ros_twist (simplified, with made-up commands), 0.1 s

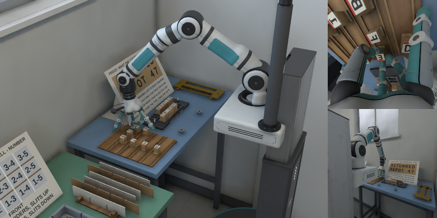R 584 153 43, -19 4 -98, 19 -98 -8, 19, tips 0 -17 147, 100 -32 140, 9 12 146, -11 16 147, -100 -32 140. Base. Camera -392 1678 1220, 41 -76 -51, -88 -47 -1

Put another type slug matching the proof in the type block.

twist: {linear: {x: 0.001, y: 0.000, z: 0.089}, angular: {x: 0.00, y: 0.00, z: 0.00}}
gripper: {position: 0.004}
thumb: {thumb_x: 0.000, thumb_y: 0.000, thumb_z: 0.000}
index: {index_x: -0.010, index_y: 0.008, index_z: 0.002}
middle: {middle_x: 0.000, middle_y: 0.000, middle_z: 0.000}
ring: {ring_x: 0.000, ring_y: 0.000, ring_z: 0.000}
little: {little_x: 0.047, little_y: 0.008, little_z: 0.032}
cmd_vel: {linear: {x: 0.000, y: 0.000}, angular: {z: 0.00}}
